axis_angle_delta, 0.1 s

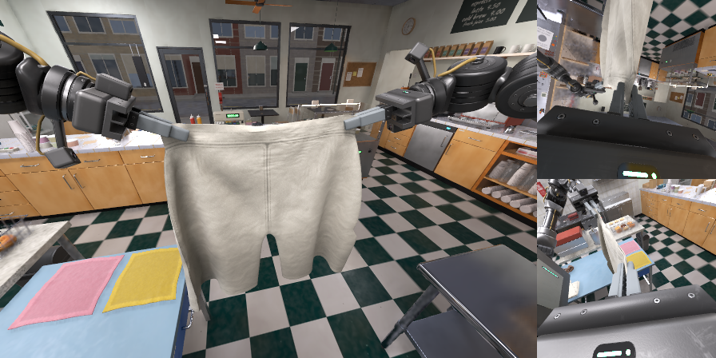R 475 -263 1567, 26 90 -34, 96 -28 0, 3. L 473 73 1567, 24 -85 -47, 96 27 0, 9. Base. Head -12 32. Camera 131 -18 1662, 84 -17 -52, -20 -98 0

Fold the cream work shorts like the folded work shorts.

right position: 0.6 -0.1 -0.2; rotation: 0.24 0.97 -0.06 0.3; gripper: 0.0
left position: 0.6 0.0 -0.2; rotation: 0.09 0.99 -0.12 0.3; gripper: 0.0
base: 4.3 0.0 0.1
head: 0.1 0.0
